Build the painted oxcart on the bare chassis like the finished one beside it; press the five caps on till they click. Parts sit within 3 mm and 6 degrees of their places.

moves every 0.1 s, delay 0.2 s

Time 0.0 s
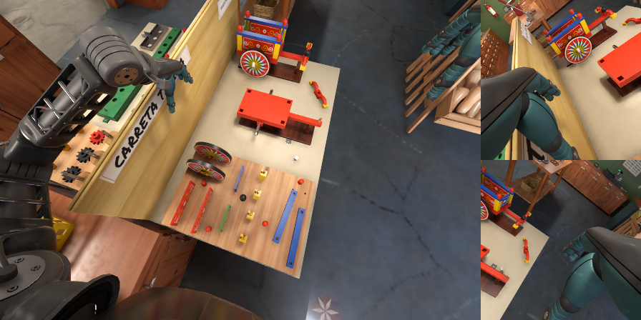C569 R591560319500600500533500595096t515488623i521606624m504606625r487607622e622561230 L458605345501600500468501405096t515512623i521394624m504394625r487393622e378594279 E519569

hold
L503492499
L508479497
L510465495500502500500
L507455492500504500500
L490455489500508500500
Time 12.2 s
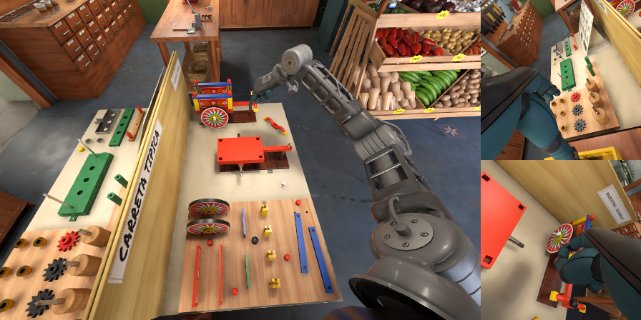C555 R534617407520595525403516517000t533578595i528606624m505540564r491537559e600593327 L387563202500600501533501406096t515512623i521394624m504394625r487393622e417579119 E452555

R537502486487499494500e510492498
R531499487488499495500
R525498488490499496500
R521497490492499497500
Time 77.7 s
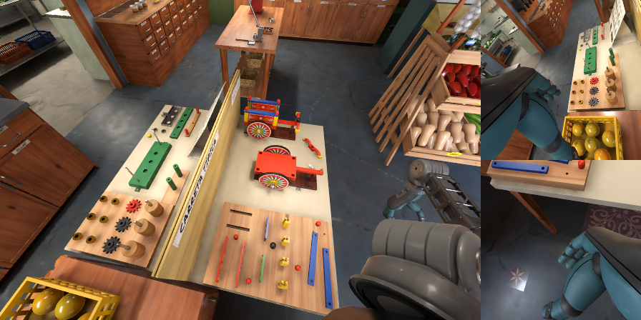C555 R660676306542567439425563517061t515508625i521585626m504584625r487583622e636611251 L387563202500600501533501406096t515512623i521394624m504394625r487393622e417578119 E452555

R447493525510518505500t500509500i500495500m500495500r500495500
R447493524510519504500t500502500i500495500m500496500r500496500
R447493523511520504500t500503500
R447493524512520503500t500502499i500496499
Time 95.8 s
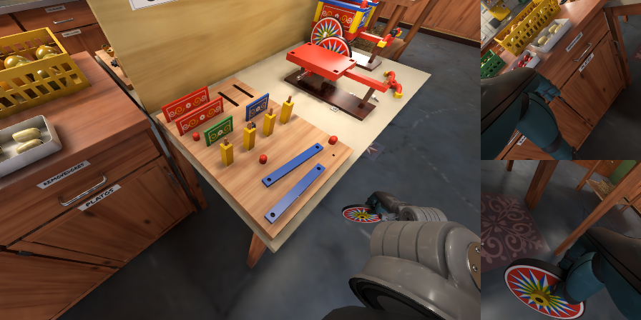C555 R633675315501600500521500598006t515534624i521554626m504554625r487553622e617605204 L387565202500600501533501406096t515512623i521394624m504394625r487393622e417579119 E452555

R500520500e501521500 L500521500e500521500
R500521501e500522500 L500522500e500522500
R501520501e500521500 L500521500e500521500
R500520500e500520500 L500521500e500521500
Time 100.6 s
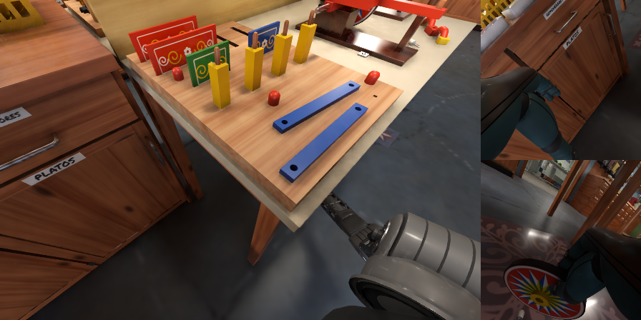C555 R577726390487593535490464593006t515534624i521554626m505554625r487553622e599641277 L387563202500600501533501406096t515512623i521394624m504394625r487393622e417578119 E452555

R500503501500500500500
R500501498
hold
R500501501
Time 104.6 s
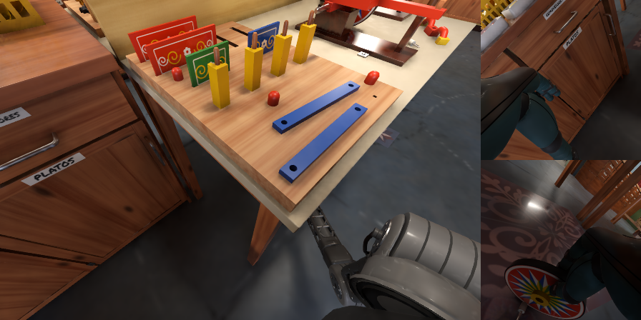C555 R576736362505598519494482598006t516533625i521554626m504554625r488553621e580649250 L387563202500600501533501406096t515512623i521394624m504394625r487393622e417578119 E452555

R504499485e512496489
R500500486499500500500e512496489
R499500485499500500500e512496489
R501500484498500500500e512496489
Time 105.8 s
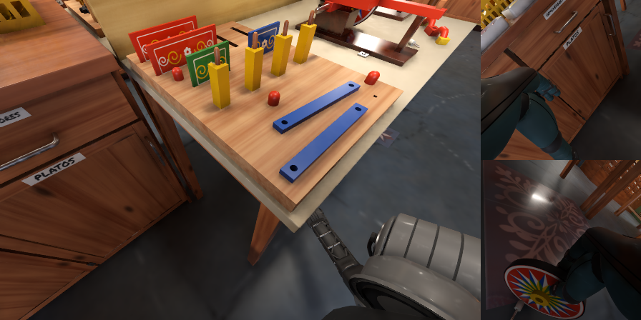C555 R579735342506599513495488599006t516533625i521554626m504554625r488553621e593643236 L387563202500600501533501406096t515512623i521394624m504394625r487393622e417578119 E452555

R502499485e510493492
R501500485499500500500
R501500486499500500500
R501499487498500500500e506495493
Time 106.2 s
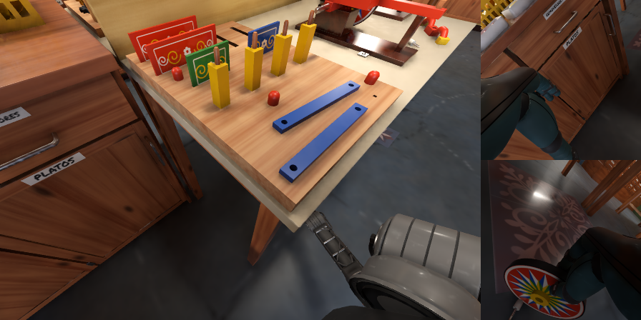C555 R579735336507599511495490599006t516533625i521554626m504554625r488553621e596641233 L387563202500600501533501406096t515512623i521394624m504394625r487393622e417578119 E452555

R501499492e507496497
Re503499499
hold
hold
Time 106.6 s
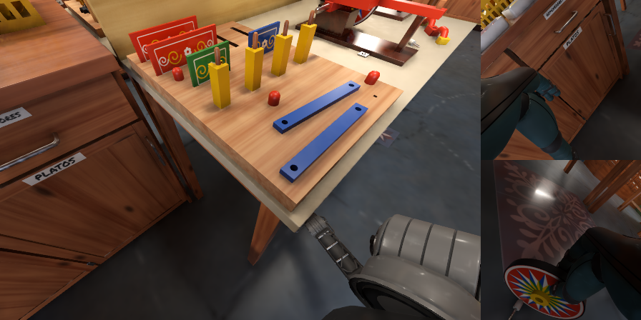C555 R580735331507599509494492599006t516533625i521554626m504554625r488553621e598639230 L387563202500600501533501406096t515512623i521394624m504394625r487393622e417578119 E452555

hold
Rr500497499
Re505498502
R500500500e514496507
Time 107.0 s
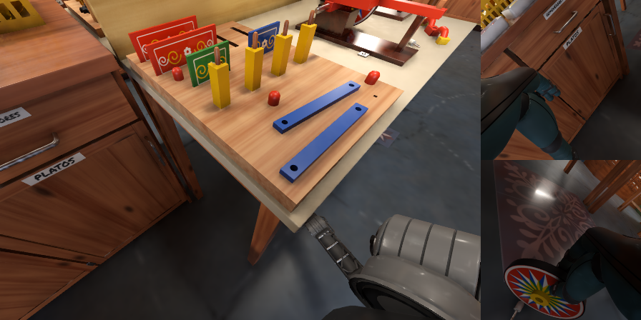C555 R580735331507599509494492599006t516533625i521554626m504554625r488553621e598639230 L387563202500600501533501406096t515512623i521394624m504394625r487393622e417578119 E452555

Re520494510
Re522493513
Re522492515
Re522491516
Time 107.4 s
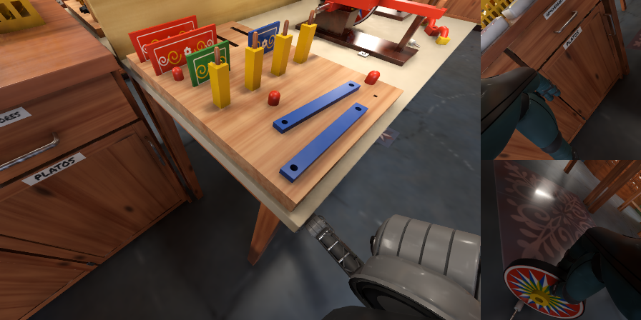C555 R580735330507599509494492599006t516534625i521554626m504554626r488553622e603637232 L387563202500600501533501406096t515512623i521394624m504394625r487393622e417578119 E452555

Re522491517 L500500500
R500499495500501500500e517492511
R500499488500502500500e510493501
R500500483500503501500e505494495
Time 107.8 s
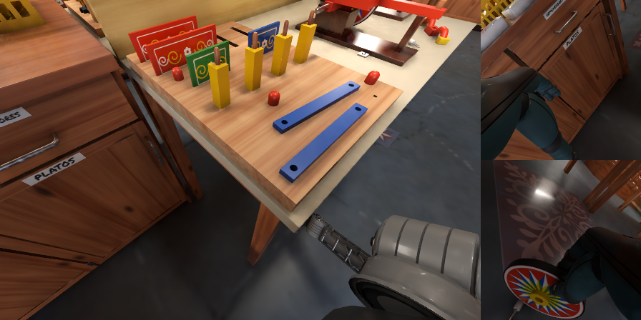C555 R580735330507599509494492599006t516534625i521554626m504554626r488553622e612634239 L387563202500600501533501405096t515512623i521394624m504394625r487393622e417578119 E452555

R499501482500503501500e504494494
R499500483500503500500e505495495
R499499484500503500500e506495496
R499499484500504500500e506494497
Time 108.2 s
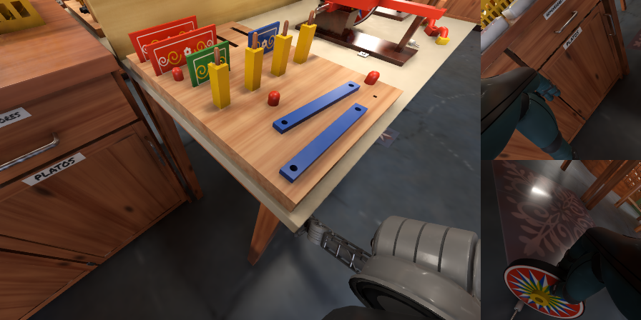C555 R580736323506599509499491600006t516534625i521554626m504554626r488553622e616630237 L387563202500600501533501406096t515512623i521394624m504394625r487393622e417578119 E452555

R498500484500503500500e502496494
R498500483500503500500e501496494
R498500482500503500500e504495497
R498500484500503500500e506495500
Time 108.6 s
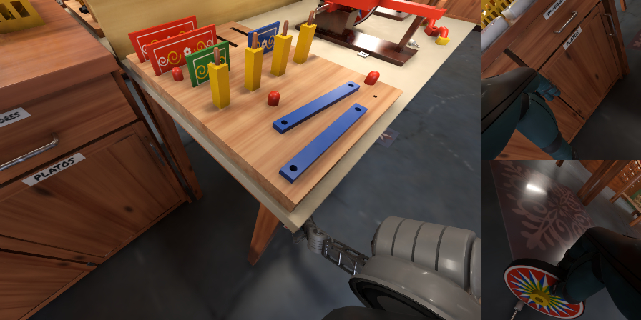C555 R579735317507599509503491600006t516534625i521554626m504554626r488553622e617629235 L387563202500600501533501406096t515512623i521394624m504394625r487393622e417578119 E452555

R498500485500503500500e506496501
R498499484500503500500e503496497
R498499483499503500500e499497492
R497500483499503500500e499498494
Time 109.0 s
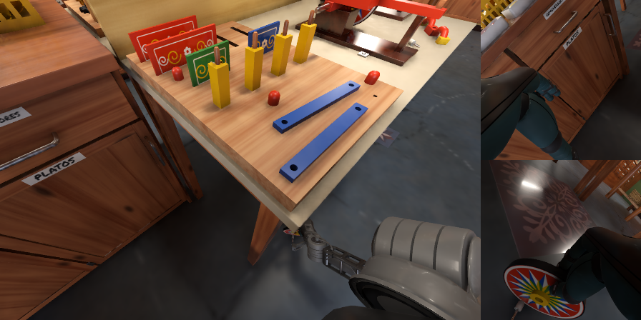C555 R578735309507599509508491599006t516534625i521554626m504554626r488553622e620626234 L387563202500600501533501406096t515512623i521394624m504394625r487393622e417578119 E452555

R496500483500503500500e502498499
R497500484500503500500e502498499
R498499486500503500500e502498500
R498499491e502499501
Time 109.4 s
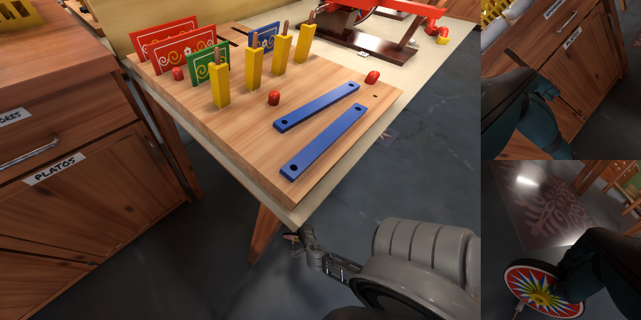C555 R577735301508599508513491599006t516534625i521554626m504554626r488553622e620625232 L387563202500600501533501406096t515512623i521394624m504394625r487393622e417578119 E452555

Re501500501
hold
hold
hold
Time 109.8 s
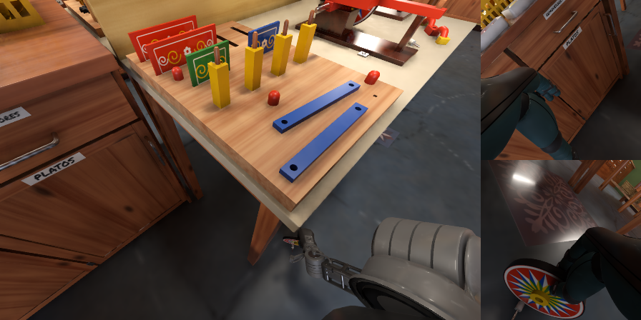C555 R576735298508599508515491598006t516534625i521554626m504554626r488553622e621624232 L387563202500600501533501406096t515512623i521394624m504394625r487393622e417578119 E452555

R500500500
R501496502
R503486509
R509475517500499500500
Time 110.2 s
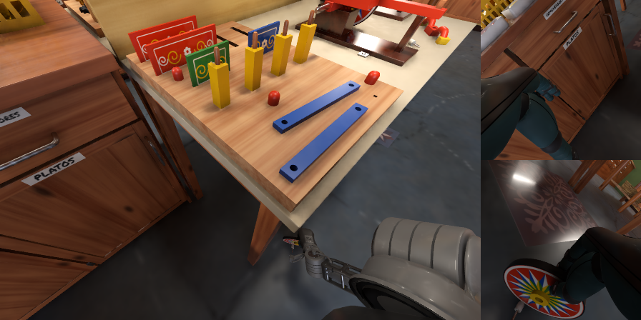C555 R576735298508599508515491598006t516534625i521554626m504554626r488553622e621624232 L387563202500600501533501406096t515512623i521394624m504394625r487393622e417578119 E452555

R519468524499498500500e525477514
R528463528499497500500e531469520
R531461530499496501500e532464524
R530463528499496501500e526465515
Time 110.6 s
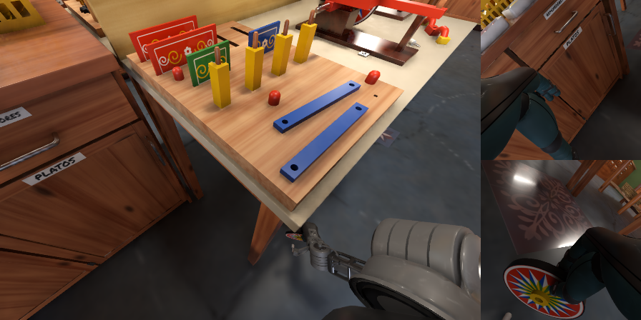C555 R582724306507599507513492599006t516534625i521554626m504554626r488553622e631615238 L387563202500600501533501406096t515512623i521394624m504394625r487393622e417578119 E452555

R526467525499496501500e506481481
R524470521499496501500e488497456
R527468518499496501500e481503453
R532465518499495501500e482502463
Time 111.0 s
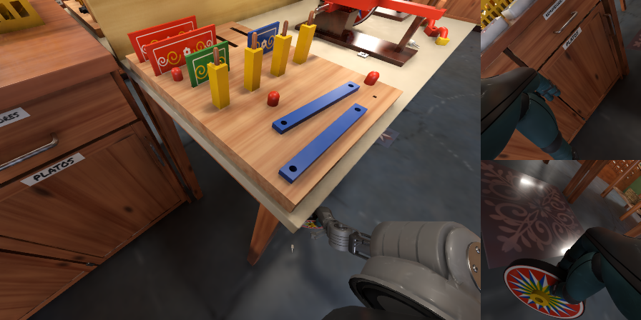C555 R594708318506600505507494600006t516534625i521554626m504554626r488553622e635606232 L387563202500600501533501406096t515512623i521394624m504394625r487393622e417578118 E452555

R537462519499494501500e486500473
R540461518499494501500e489500481
R540461513499494501500e492499485
R540461507499495501500e495497489
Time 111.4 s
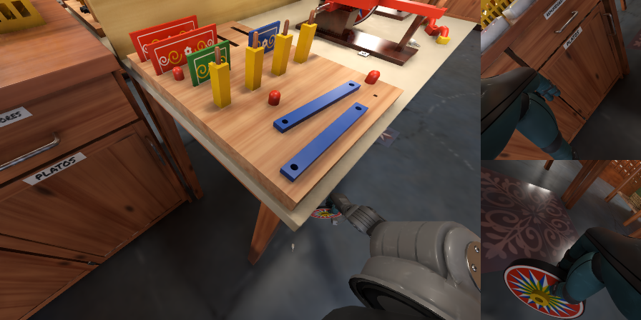C555 R606695325504600504501496600006t516534625i521554626m504554626r488553622e630606222 L387563202500600501533501406096t515512623i521394624m504394625r487393622e417578119 E452555

R541462504498495501500e498497493
R542462504498495501500e500497497
R541462505499495501500e499502500
R539463504499496501500e497509503
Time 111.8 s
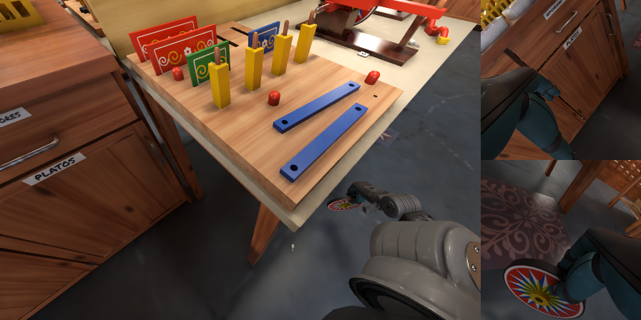C555 R624678329502600502493498600006t516534625i521554626m504554626r488553622e628605218 L387563202500600501533501406096t515512623i521394624m504394625r487393622e417578119 E452555

R528469502499497501500e496512505
R515474500e496510504
R506483500500499500500e496508502
R502493500
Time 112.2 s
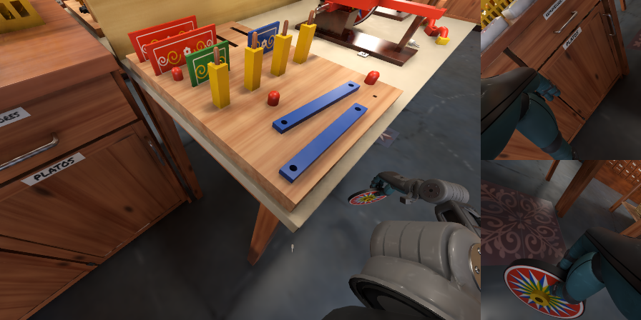C555 R640661330500600500487500599006t516534625i521554626m504554626r488553622e626608219 L387563202500600501533501406096t515512623i521394624m504394625r487393622e417578119 E452555

hold
hold
R500499500
R500497501 L500498500
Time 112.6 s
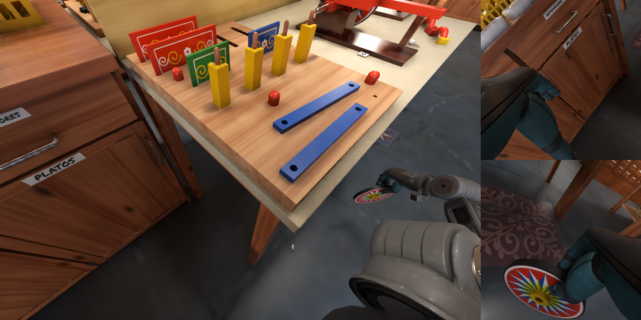C555 R642658330500600500487500599006t516534625i521554626m504554626r488553622e626610219 L387563202500600501533501406096t515512623i521394624m504394625r487393622e417578119 E452555

R500495501e500495501 L500495500e500496501
R500491500e500491500 L500491500e500492501
R500488500e500487500 L500488500e500488500
R500486500e500485500 L500486500e500485500
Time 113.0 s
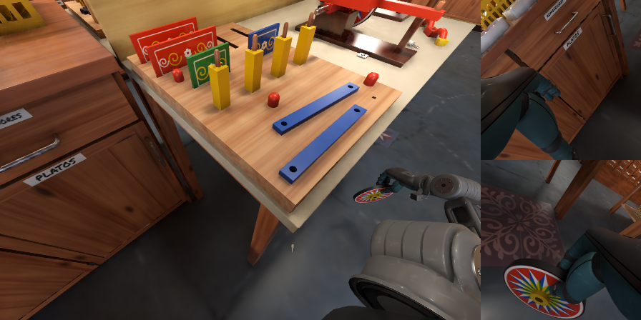C555 R642658330500600500487500599006t516534625i521554626m504554626r488553622e626609219 L387563202500600501533501406096t515512623i521394624m504394625r487393622e417578119 E452555

R500482500e500482500 L500482500e500482500
R500479500e500480500 L500480500e500480500
R500476500e501478500 L500477500e500477500
R500474500e501477500 L500474500e499475501
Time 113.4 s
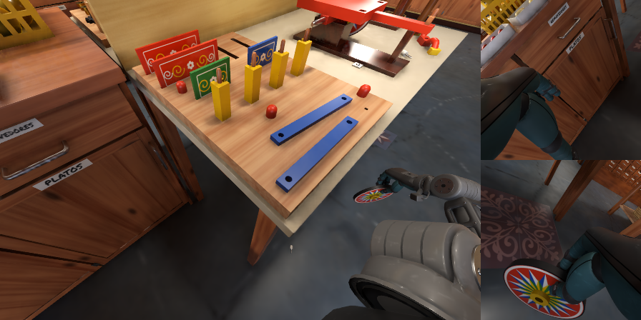C555 R641658330500600500487500599006t516534625i521554626m504554626r488553622e626610219 L387563201500600501533501406096t515512623i521394624m504394625r487393622e417579119 E452555

R500474500e501477500 L500474500e499475501
R500478500e501478500 L500478501e500478500
R500481500e500480501 L500481501e500480500
R500479500e500480501 L500479500e500479500
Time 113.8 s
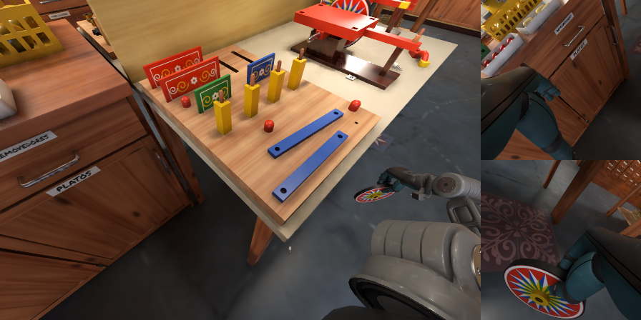C555 R641656330500600500487500599006t516534625i521554626m504554626r488553622e626610219 L387561201500600501533501406096t515512623i521394624m504394625r487393622e417578119 E452555

R500479500e500480501 L500480500e500480500
R500480500e500480500 L500480500e500481500
R500481500e500480501 L500481500e500481500
R500479500e500479501 L500480500e500479500
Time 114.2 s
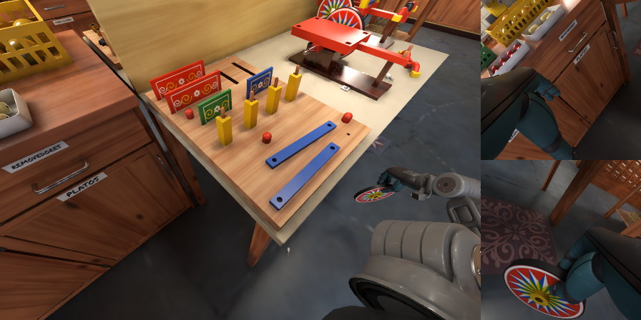C555 R641656330500600500487500599006t516534625i521554626m504554626r488553622e626610219 L387562201500600501533501406096t515512623i521394624m504394625r487393622e417578119 E452555

R500478500e500479501 L500479501e500478500
R500479500e500479500 L500479500e500479500
R500480500e500479501 L500480500e500480500
R500479500e501478501 L500479500e500479500
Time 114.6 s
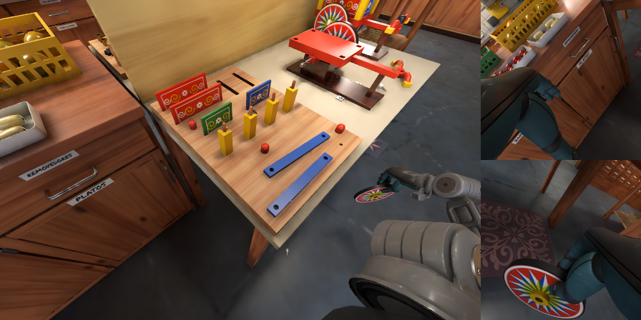C555 R641656330500600500487500599006t516534625i521554626m504554626r488553622e626610219 L387562202500600501533501405096t515512623i521394624m504394625r487393622e416578119 E452555

R500479501e501479501 L500479500e500479500
R500479501e500480501 L500480500e500480500
R500478500e500479500 L501479500e500479500
R501478500e500479500 L500479500e500479500
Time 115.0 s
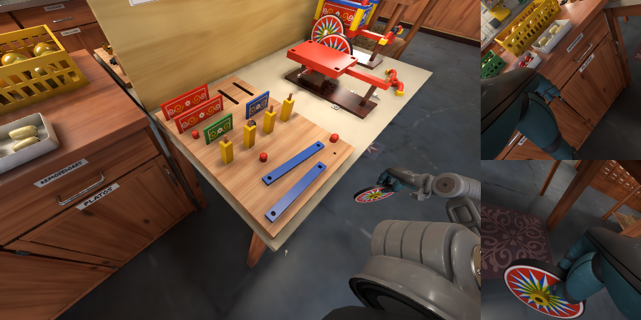C555 R641657330500600500487500599006t516534625i521554626m504554626r488553622e626610219 L387562201500600501533501406096t515512623i521394624m504394625r487393622e416578119 E452555

R501479500e500479500 L500480500e500479500
R500478500e500479500 L500479501e500478500
R500479500e500479500 L500479501e500479500
R500478500e500479500 L500478500e500479500
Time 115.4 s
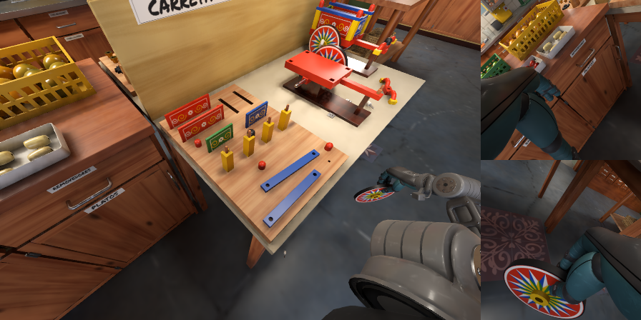C555 R642657330500600500487500599006t516534625i521554626m504554626r488553622e626610219 L387562202500600501533501405096t515512623i521394624m504394625r487393622e417578119 E452555

R500479500e500479500 L500479500e500479500
R500479500e501479500 L500479500e500479500
R500481500e500481500 L500482500e500482500
R500480500e500481500 L500481500e500481500
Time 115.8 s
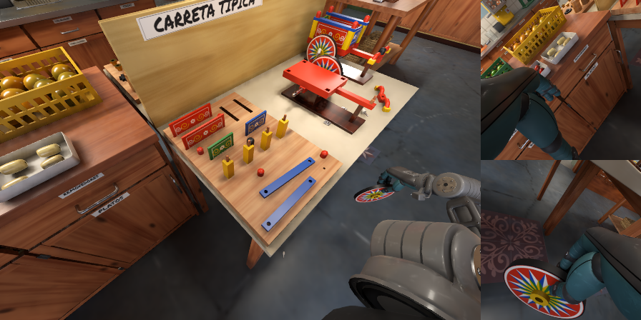C555 R641656330500600500487500599006t516534625i521554626m504554626r488553622e626610219 L387562202500600501533501405096t515512623i521394624m504394625r487393622e416578119 E452555

R500481500e500480500 L500481500e500481500
R500480500e500480500 L500480500e500480500
R500480500e500480500 L500480500e500480500
R500479500e500480500 L500480500e500480500
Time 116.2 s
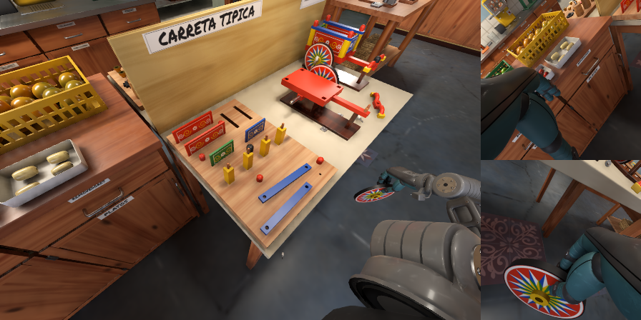C555 R641656330500600500487500599006t516534625i521554626m504554626r488553622e626609219 L387562202500600501533501405096t515512623i521394624m504394625r487393622e416577119 E452555

R500480500e500480500 L500481500e500481500
R500480500e500480501 L500480500e500480500
R500480500e500480501 L500480500e500479500
R500479500e500479501 L500479500e500479500
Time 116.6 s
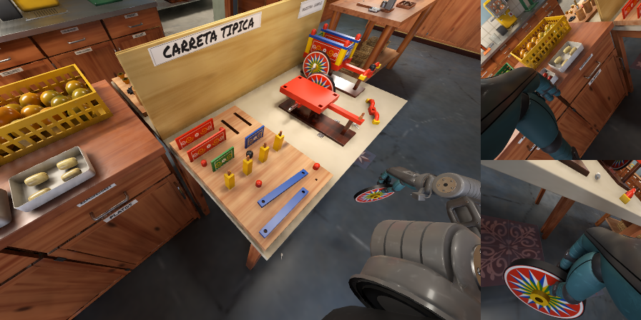C555 R641656330500600500487500599006t516534625i521554626m504554626r488553622e626609219 L387562202500600501533501405096t515512623i521394624m504394625r487393622e416577119 E452555

R500478500e501478500 L501479500e500479500
R500480500e501480500 L501480500e500480500
R500482501e500482501 L500482500e500482500
R500482501e499482501 L499483500e500482500
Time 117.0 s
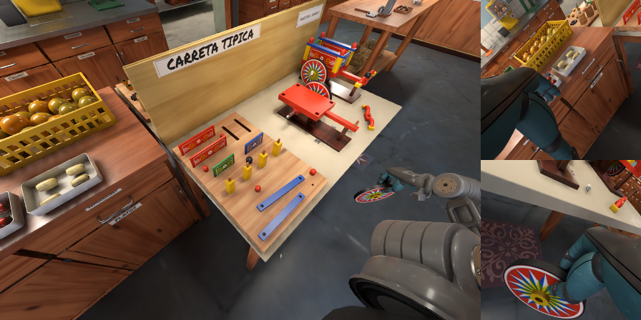C555 R641656330500600500487500599006t516534625i521554626m504554626r488553622e626610219 L387561202500600501533501405096t515512623i521394624m504394625r487393622e417578119 E452555

R500484500e499481501 L500485500e501484499
R501487499e499484500 L500488500e501487499
R501491500e500489500 L500491500e500490500
R500494500e500494500 L500494500
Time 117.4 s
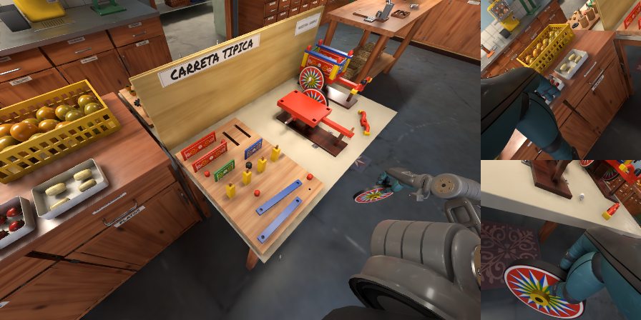C555 R641658330500600500487500599006t516534625i521554626m504554626r488553622e626609219 L387563201500600501533501406096t515512623i521394624m504394625r487393622e417578119 E452555

hold
R500498500
hold
hold
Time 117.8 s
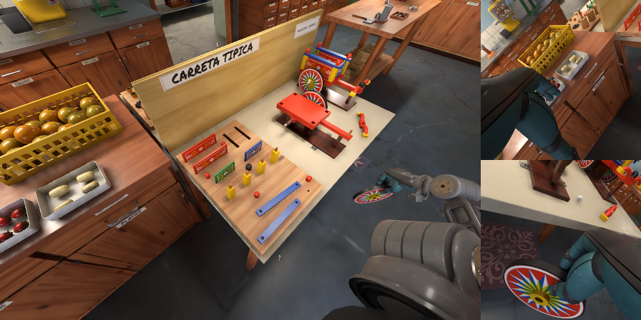C555 R641658330500600500487500599006t516534625i521554626m504554626r488553622e626610219 L387563202500600501533501405096t515512623i521394624m504394625r487393622e417578119 E452555

R500497500 L500498500
R500492500e500493500 L500493500e500493500
R500485500e500485500 L500485500e500485500
R500478500e501479500 L500478500e500479500
R500474500e502478500 L500474500e499475501
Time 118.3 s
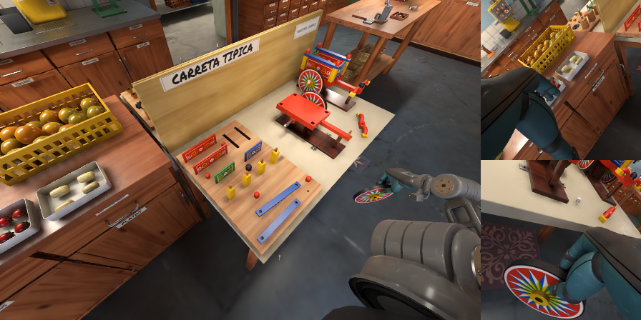C555 R641658330500600500487500599006t516534625i521554626m504554626r488553622e626610219 L387563201500600501533501406096t515512623i521394624m504394625r487393622e417579119 E452555

R500476500e501479500 L500476500e499477501
R500479501e500480501 L500480501e500480500
R500481500e500480501 L500481501e500480500
R500480500e500480500 L500480500e500480500
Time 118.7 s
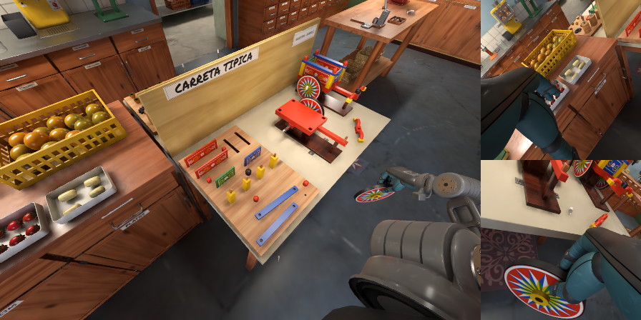C555 R641656330500600500487500599006t516534625i521554626m504554626r488553622e626610219 L387561201500600501533501406096t515512623i521394624m504394625r487393622e416578119 E452555

R500479500e500480500 L500479500e500480500
R500480500e500480500 L500480500e500480500
R500481500e500480500 L500481500e500481500
R501480500e500480500 L500481500e500481500
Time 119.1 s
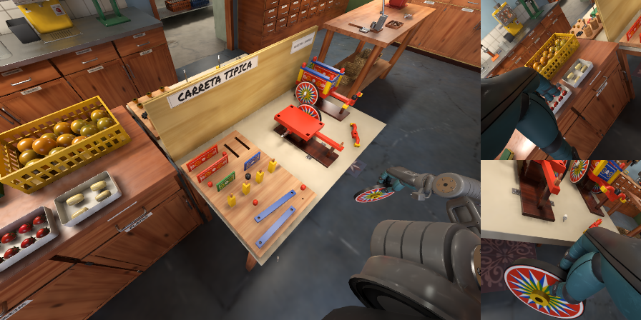C555 R641656330500600500487500599006t516534625i521554626m504554626r488553622e626609219 L387561202500600501533501406096t515512623i521394624m504394625r487393622e416577119 E452555

R501481500e500480501 L501482500e501481499
R500486500e499482501 L501486500e502485499
R500493500 L500493500
hold
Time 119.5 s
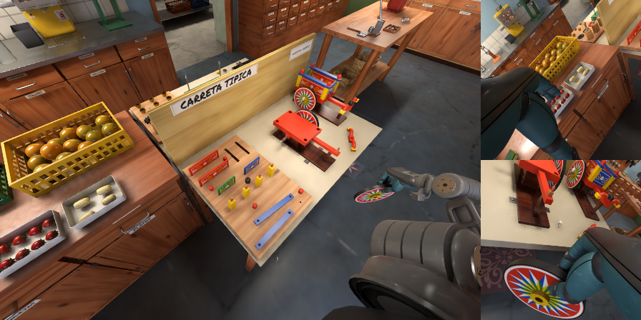C555 R642657330500600500487500599006t516534625i521554626m504554626r488553622e626610219 L387562201500600501533501406096t515512623i521394624m504394625r487393622e417578119 E452555

hold
hold
hold
R492488502500501500500e494510502
